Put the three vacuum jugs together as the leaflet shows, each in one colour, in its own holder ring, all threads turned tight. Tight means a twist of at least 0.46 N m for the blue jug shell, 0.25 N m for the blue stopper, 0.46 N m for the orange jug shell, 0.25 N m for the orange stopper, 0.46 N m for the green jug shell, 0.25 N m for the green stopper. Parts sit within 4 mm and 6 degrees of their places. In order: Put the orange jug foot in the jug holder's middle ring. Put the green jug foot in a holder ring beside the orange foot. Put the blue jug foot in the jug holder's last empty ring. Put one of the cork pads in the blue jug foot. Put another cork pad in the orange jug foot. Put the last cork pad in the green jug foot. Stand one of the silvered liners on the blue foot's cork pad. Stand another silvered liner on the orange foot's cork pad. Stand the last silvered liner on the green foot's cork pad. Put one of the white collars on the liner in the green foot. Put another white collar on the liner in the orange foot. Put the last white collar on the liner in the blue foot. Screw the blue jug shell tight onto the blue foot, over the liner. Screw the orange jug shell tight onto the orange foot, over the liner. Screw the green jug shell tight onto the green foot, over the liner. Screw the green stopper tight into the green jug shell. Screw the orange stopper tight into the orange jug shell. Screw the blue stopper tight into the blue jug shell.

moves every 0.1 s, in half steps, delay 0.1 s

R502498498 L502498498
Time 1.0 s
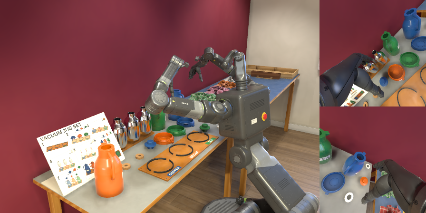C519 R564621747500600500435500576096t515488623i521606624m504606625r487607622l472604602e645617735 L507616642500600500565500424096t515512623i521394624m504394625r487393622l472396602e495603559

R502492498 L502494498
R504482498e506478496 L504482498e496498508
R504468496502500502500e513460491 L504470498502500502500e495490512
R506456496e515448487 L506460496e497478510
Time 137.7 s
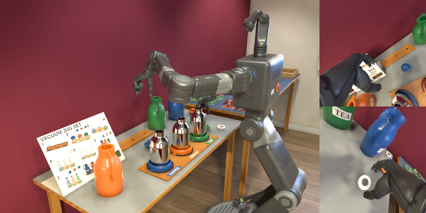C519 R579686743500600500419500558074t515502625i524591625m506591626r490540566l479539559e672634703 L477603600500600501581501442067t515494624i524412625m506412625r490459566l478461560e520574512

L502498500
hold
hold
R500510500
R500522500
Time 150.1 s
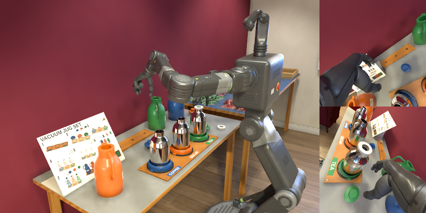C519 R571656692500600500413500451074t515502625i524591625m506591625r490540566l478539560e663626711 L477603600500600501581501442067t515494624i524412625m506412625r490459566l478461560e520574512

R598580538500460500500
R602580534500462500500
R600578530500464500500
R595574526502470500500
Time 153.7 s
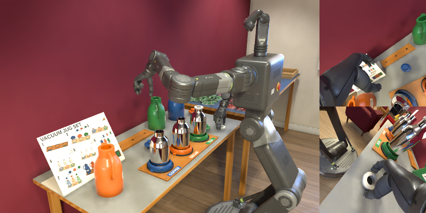C519 R607699705500600500442500419067t516505625i524587625m506588625r490540566l478539560e686624705 L478603600500600501581501442067t515494624i524412625m506412625r490459566l478461560e520574512

Rt499504500i500495500m500495500
Rt500504500i500495500m500495500
Rt500504500i500495500m500495500
Rt500504500i500495500m500495500
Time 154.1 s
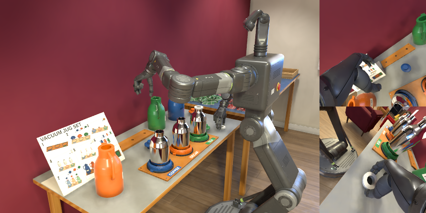C519 R607699705500600500442500419057t515509625i524581625m506582626r490540566l478539560e686624705 L478603600500600501581501442067t515494624i524412625m506412625r490459566l478461560e520574512

Rt500504500i500495500m500495500
Rt500500499i499500500m500499500
Rt500505500i499498500m500498500r500500499l501500499
Rt501509500i499497500m500498499r500500497l501500497
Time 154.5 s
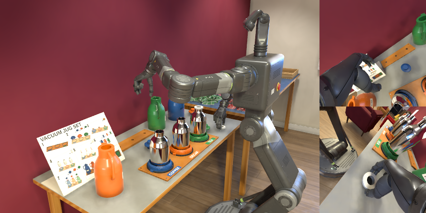C519 R607699705500600500442500419053t515510624i524578626m506578626r490540566l478539560e686624705 L478603600500600501581501442067t515494624i524412625m506412625r490459566l478461560e520574512

hold
Ri500495500m500496499r500500497l501500497
Rt500508499i500494499m500495499r500500497l500500497
Rr500500497
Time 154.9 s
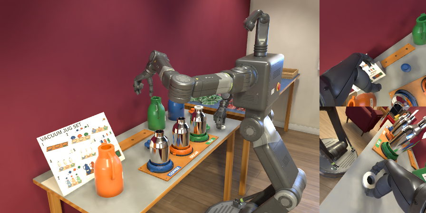C519 R607699705500600500442500419052t515512625i524579626m506578625r490540563l479539557e686624705 L478603600500600501581501442067t515494624i524412625m506412625r490459566l478461560e520574512

Rr500500497l500500498
R500496500
R500482500i500496500r500501498l500501498
R500462500
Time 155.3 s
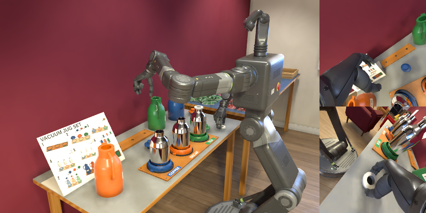C519 R607699705500600500442500419052t515511624i524577625m506577625r491540560l479539554e686624705 L478603600500600501581501442067t515494624i524412625m506412625r490459566l478461560e520574512

R494434500500504500500
R482412497500510500500r499501499l500501499
R460402494500514500500
R436402490500518500500
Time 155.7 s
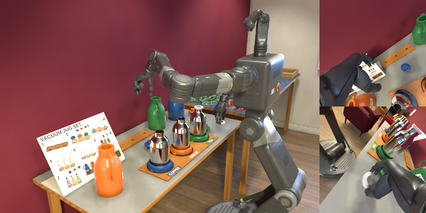C519 R605687704500600500439500420052t515511624i524578626m506577625r490541558l479540552e689618708 L478603600500600501581501442067t515494624i524412625m506412625r490459566l478461560e520574512

R413414487500520500500
R397428484498522500500
R389444481498524500500
R385452479500528500500
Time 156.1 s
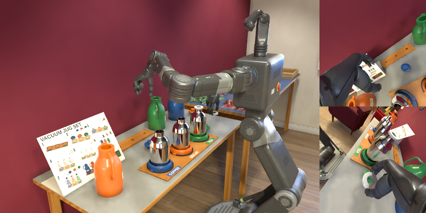C519 R589669702500600500429500429052t515511624i524578626m506577625r490541558l478541552e680620711 L478603600500600501581501442067t515494624i524412625m506412625r490459566l478461560e520574512

R385458475500528500500
R388460469500528502500
R388458457500530502500
R393456447502532502500
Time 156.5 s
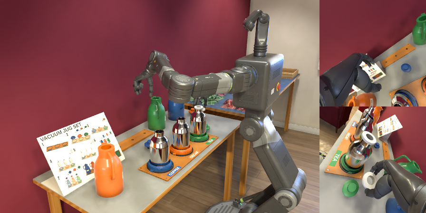C519 R565660697501600499417500445052t515511624i524578626m506577625r490541558l478541552e659626711 L477603600500600501581501442067t515494624i524412625m506412625r490459566l478461560e520574512

R404456434502530500500
R415456423500530500500
R425454411500530502500
R438454404502530502500
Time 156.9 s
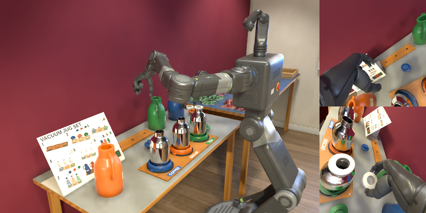C519 R544652683501600500407501464052t515511624i524578626m506577625r490541558l478541552e638629706 L477603600500600501581501442067t515494624i524412625m506412625r490459566l478461560e520574512

R450454395502530502500
R461456389500528502500
R471458384500526500500e417496443
R479460380500526500500e417480451
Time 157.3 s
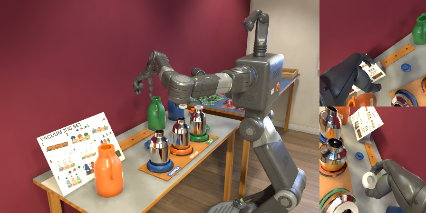C519 R533643662500600500401500484052t515511624i524578626m506577625r490541558l478541552e619630697 L477604600500600501581501442067t515494624i524412625m506412625r490459566l478461560e520574512

R487460381500524500500e418462463
R491462381500522502500e416444469
R493466389500518500500e418436467
R494470403500514500500e428442459
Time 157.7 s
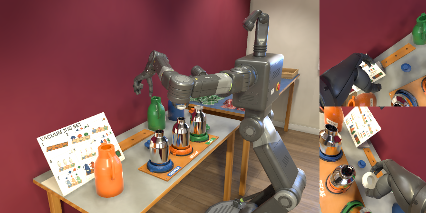C519 R529635637500600500400500501052t515511624i524578626m506577625r490541558l478541552e602623688 L477604600500600501581501442067t515494624i524412625m506412625r490459566l478461560e520574512

R495476426498510500500e446452465
R497482450498506500500e463460478
R501490476e481476489
hold
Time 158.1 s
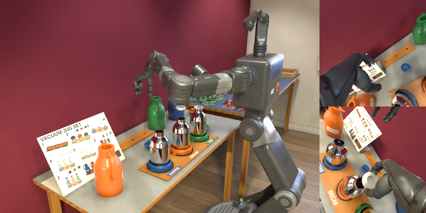C519 R527630621500600500400500509052t515511624i524578626m506577625r490541558l478541552e591612681 L477603600500600501581501442067t515494624i524412625m506412625r490459566l478461560e520574512

hold
hold
hold
hold
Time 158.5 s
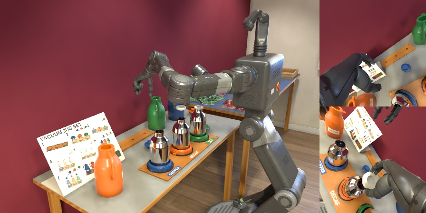C519 R528630620500600500400500509052t515511624i524578626m506577625r490541558l478541552e590611681 L477603600500600501581501442067t515494624i524412625m506412625r490459566l478461560e520574512

hold
hold
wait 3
R506496502
hold
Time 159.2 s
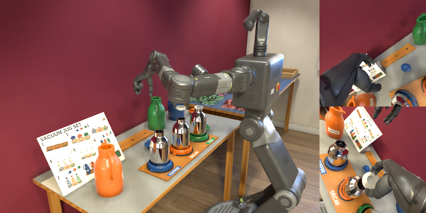C519 R528630620500600500400500509052t515511624i524578626m506577625r490541558l478541552e590612681 L477603600500600501581501442067t515494624i524412625m506412625r490459566l478461560e520574512

hold
hold
R502510500e500498502
R504522500e501496508
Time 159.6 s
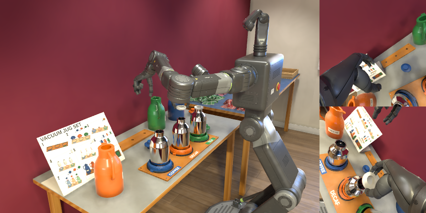C519 R528630620500600500400500509052t515511624i524578626m506577625r490541558l478541552e590612681 L477603600500600501581501442067t515494624i524412625m506412625r490459566l478461560e520574512

R504532502e503494512
R504538502e507502510
R504540502
R504540502
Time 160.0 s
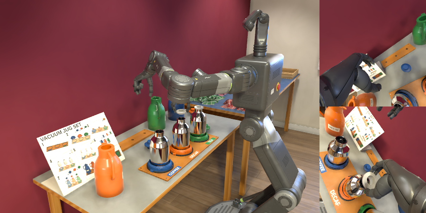C519 R528637620501600500400501509052t515511624i524578626m506577625r490541558l478541552e591611684 L477603600500600501581501442067t515494624i524412625m506412625r490459566l478461560e520574512

R504536502
R504530500
R504522500
R504514500
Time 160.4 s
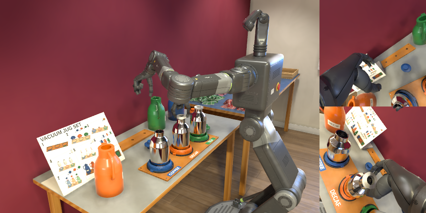C519 R528645620500600500400501509052t515511624i524578626m506577625r490541558l478541552e594615684 L477603600500600501581501442067t515494624i524412625m506412625r490459566l478461560e520574512

R502506502
R502502502
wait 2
Rt500504500i499498500m500499500r500501500
Rt500501500i500501500m500500501r500500499
Rt500499500m500501500r500499500
Rt500498500i500502500m500502500r500499500
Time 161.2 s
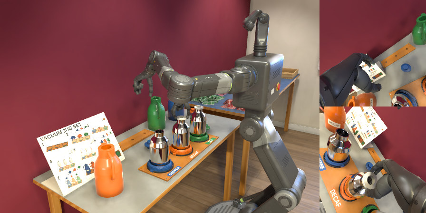C519 R528646620500600500400500509053t515510624i524578626m506578626r490542557l478541552e595616684 L477603600500600501581501442067t515494624i524412625m506412625r490459566l478461560e520574512

Rt500498500i500502500m500502499
Rt500497500i500503500m500503500r500501500
Rt500493500i500510500m500510500r500500503l500499502
Rt500493500i500511500m500511500r500499504l501498503
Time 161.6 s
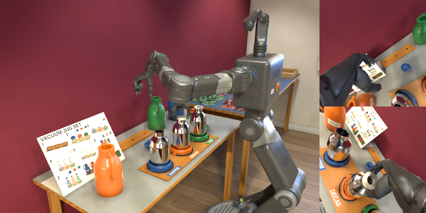C519 R528647621500600500400500509057t515508624i524581626m506580625r490541557l478541552e595616684 L477603600500600501581501442067t515494624i524412625m506412625r490459566l478461560e520574512

Rt500496500r500498504l501499505
Rr500500505l500500503
Rl500500503
Ri499500500r500501503
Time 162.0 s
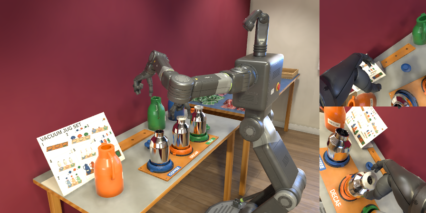C519 R528647621500600500400500509074t515502624i524591626m506591625r490539562l479539556e595616684 L477603600500600501581501442067t515494624i524412625m506412625r490459566l478461560e520574512

Rr500500502l500500502
hold
hold
R504484500l501500501
R504466500
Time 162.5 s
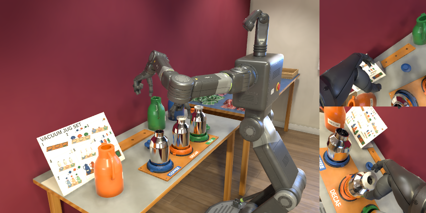C519 R528646621501600500400501509074t515502624i523591626m506591625r490540566l478539559e595616684 L477603600500600501581501442067t515494624i524412625m506412625r490459566l478461560e520574512

R502446500
R502434498
R502440498502502502500
R504456500e484472497
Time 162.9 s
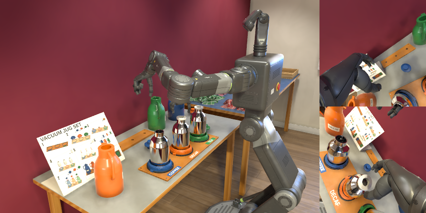C519 R528636620500600500400500509074t515502624i523591626m506591625r490540566l479539560e592612684 L477603600500600501581501442067t515494624i524412625m506412625r490459566l478461560e520574512

R504476500
hold
hold
hold
B503498500
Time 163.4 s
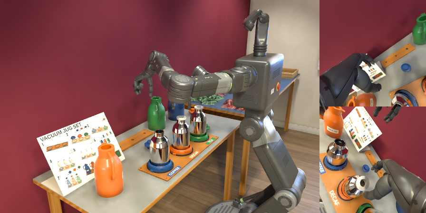C519 R528632620500600500401500510074t515502624i523591626m506591625r490540566l479539560e590609684 L477603600500600501581501442067t515494624i524412625m506412625r490459566l478461560e520574512

B511492500
B522484500
R499500512 B532475500
B540469499
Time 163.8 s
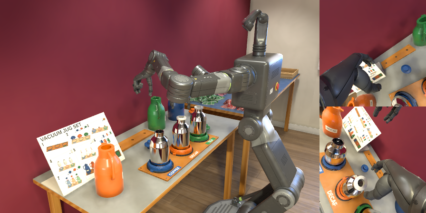C519 R527631624499600501401499510074t515502624i523591626m506591625r490540566l479539560e588609689 L476603603500600502581501442067t515494624i524412625m506412625r490459566l478461560e518574518

B546465499
B548464499
B547465500
B541469500
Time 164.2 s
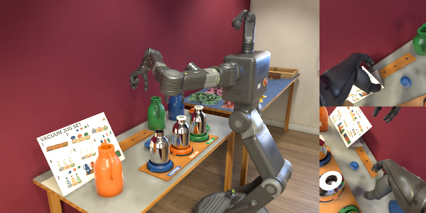C519 R520632650499600500401499511074t515502624i523591626m506591625r490540566l479539560e582609713 L469603630500600501581501441067t515494624i524412625m506412625r490459566l478461560e511574542

B534474499
B525481499
B514489500
hold
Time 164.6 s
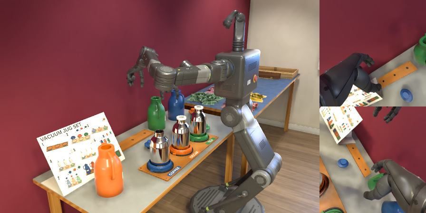C519 R514632669500600500401500511074t515502624i523591626m506591625r490540566l479539560e576609731 L463604648500600501581500441067t515494624i524412625m506412625r490459566l478461560e506574559

hold
hold
hold
hold
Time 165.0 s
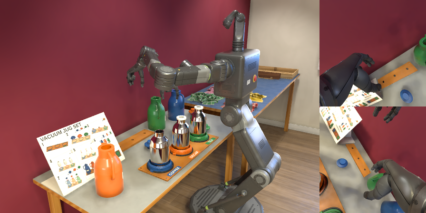C519 R514631668499600501401499510074t515502624i523591626m506591625r490540566l479539560e575609732 L463603648500600501581501441067t515494624i524412625m506412625r490459566l478461560e505574560

hold
hold
hold
hold
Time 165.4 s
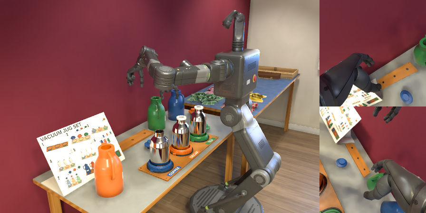C519 R513632670500600500401500511074t515502624i523591626m506591625r490540566l479539560e576609733 L462604650500600501581500441067t515494624i524412625m506412625r490459566l478461560e505574561

R505498518
R509498543
R513498575500502500500
R516498595500504500500
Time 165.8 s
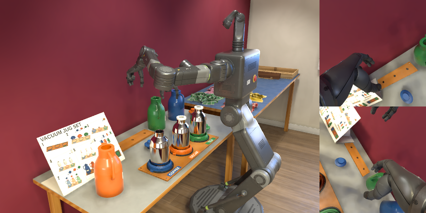C519 R514632673500600501401500511074t515502624i523591626m506591625r490540566l479539560e578609735 L462603649500600501581501441067t515494624i524412625m506412625r490459566l478461560e505574561

R519500613500504500500
R522500624500504500500
R522500628500504500500e578492573
R522498630500506500500e580488567
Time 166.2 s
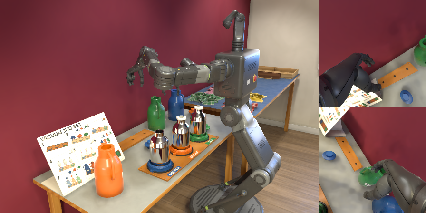C519 R517632695500600501401499513074t515502624i523591626m506591625r490540566l479539560e590610750 L462603649500600501581501441067t515494624i524412625m506412625r490459566l478461560e505574561

R522498630500506500500e579486557
R522500628500506500500e579488549
R520500628500506500500
R520498628500506500500
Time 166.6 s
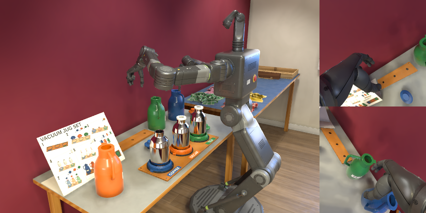C519 R521632722500600501401499517074t515502624i523591626m506591625r490540566l479539560e607607762 L462603649500600501581501441067t515494624i524412625m506412625r490459566l478461560e505574561

R522498630500508500500
R522500628500508500500
R522500628500506500500
R522500628500506500500
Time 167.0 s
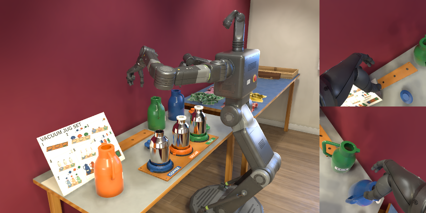C519 R525632749500600500402500522074t515502624i523591626m506591625r490540566l479539560e621605769 L462603649500600501581501441067t515494624i524412625m506412625r490459566l478461560e505574561

R522500628500508500500
R522504628500508500500
R522514628500506502500e526488508
R520528622500506502500e514492505
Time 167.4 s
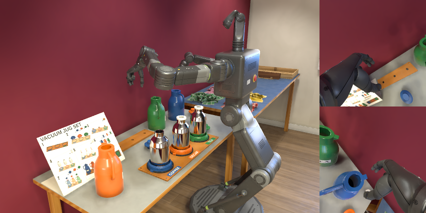C519 R528633775500600500404500527074t515502624i523591626m506591625r490540566l479539560e628602771 L462603649500600501581501441067t515494624i524412625m506412625r490459566l478461560e505574561

R519550613502508500500
R516572597502508500500
R513594573 L502498500
R511612555500506500500
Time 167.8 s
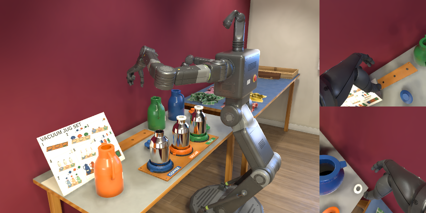C519 R532643799500600500405500531074t515502624i523591626m506591625r490540566l479539560e630602771 L463603649500600501581501441067t515494624i524412625m506412625r490459566l478461560e505574561

R506622530502506500500
R503624514
R502622502502504500500
R500608498
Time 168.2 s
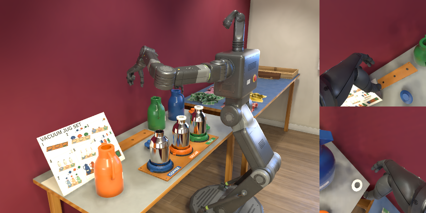C519 R533667807500600500406500534074t515502624i523591626m506591625r490540566l479539560e626611767 L463603649500600501581501441067t515494624i524412625m506412625r490459566l478461560e505574561

R500582496
R500554496
R500526498500502502500
hold
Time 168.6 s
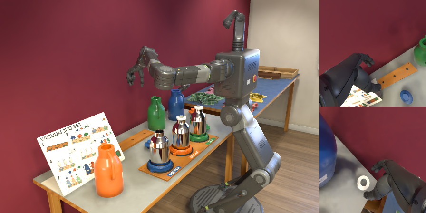C519 R533685807500600500407500536074t515502624i523591626m506591625r490540566l479539560e621618762 L463603649500600501581501441067t515494624i524412625m506412625r490459566l478461560e505574561

hold
R502498498
hold
hold
R502510500
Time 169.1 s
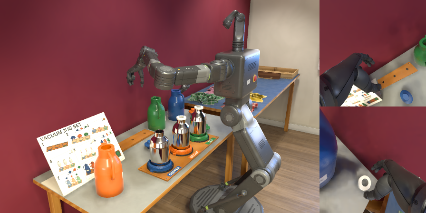C519 R533686807500600500407500536074t515502624i523591626m506591625r490540566l479539560e621618762 L463603649500600501581501441067t515494624i524412625m506412625r490459566l478461560e505574561

R502520500
R502532500
R502536500502500500500
R502536500
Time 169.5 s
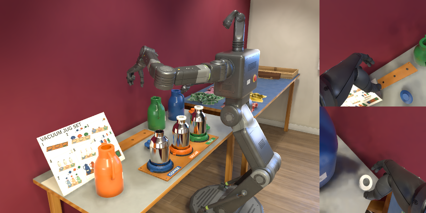C519 R533690807500600500407500536074t515502624i523591626m506591625r490540566l479539560e619620760 L463603649500600501581501441067t515494624i524412625m506412625r490459566l478461560e505574561

R502532500
R502526500
R502518500
R502508500
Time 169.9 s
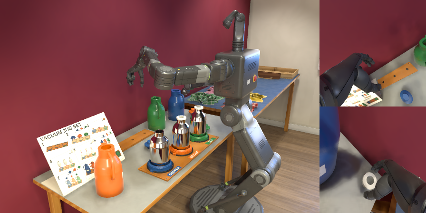C519 R533698808500600500407500536074t515502624i523591626m506591625r490540566l479539560e615622757 L463603649500600501581501441067t515494624i524412625m506412625r490459566l478461560e505574561

R502502500
hold
hold
hold
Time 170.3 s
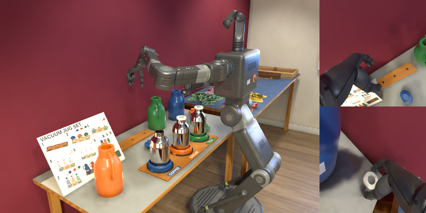C519 R533699808500600500407500536074t515502624i523591626m506591625r490540566l479539560e613622757 L463603649500600501581501441067t515494624i524412625m506412625r490459566l478461560e505574561

Rt500506500i500497500m500495500
hold
Ri500497500m500495500
Rt500505500i500497500m500495500
Rt500505500i500497500m500495500
